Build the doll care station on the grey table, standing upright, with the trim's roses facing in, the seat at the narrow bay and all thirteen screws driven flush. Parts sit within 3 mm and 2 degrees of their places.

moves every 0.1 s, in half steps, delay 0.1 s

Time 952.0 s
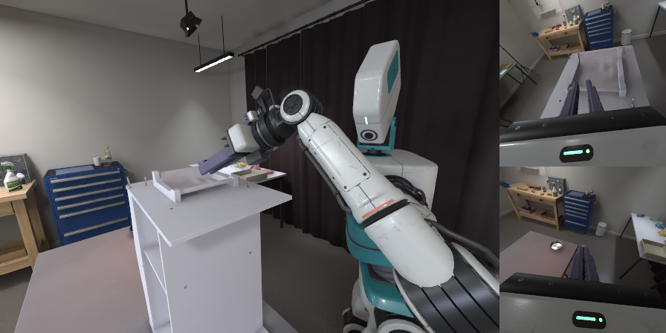C512 R479512539427544553560502580002e586518536 L471528376424548544557514581018e553547301

hold
hold
hold
hold
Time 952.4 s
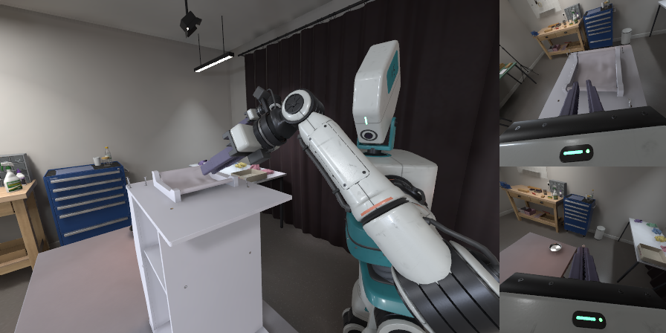C512 R479510538427542554559500581002e585517535 L471528377424548544557514581018e553547301

hold
hold
R500500500 B499500505
B497500513
B494500524
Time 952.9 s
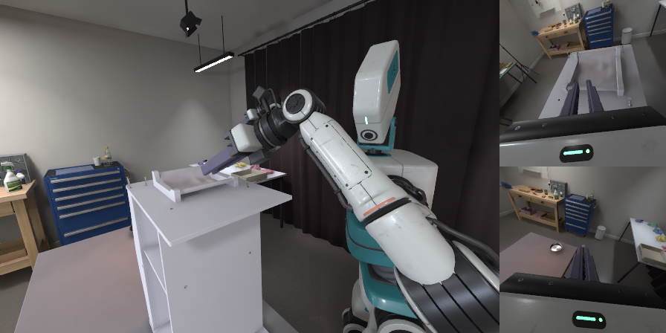C512 R477510535426542552558500582002e584517534 L473528375424549543555514582018e555547300

R499498496 L502500496 B491500535
B489500544
L502500496 B488499552
R502500499 B486499560
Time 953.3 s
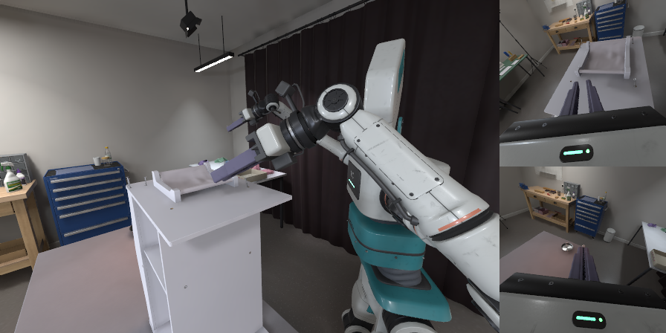C512 R468510514420542542547500588002e574517526 L484528354419548533544514588018e576547291

R502500499 B484499566
R501498497 B483499571
R501498497500498500500 B482499575
L502500499 B481499578
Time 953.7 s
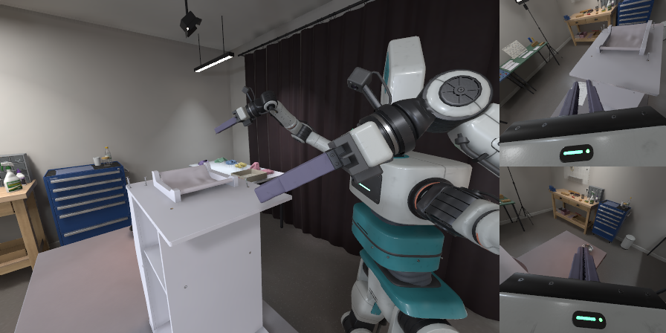C512 R459510477413543524526500596002e560517512 L509528324414548515524514596018e613547283

B481498578
B481498578
B482499576
B483499573
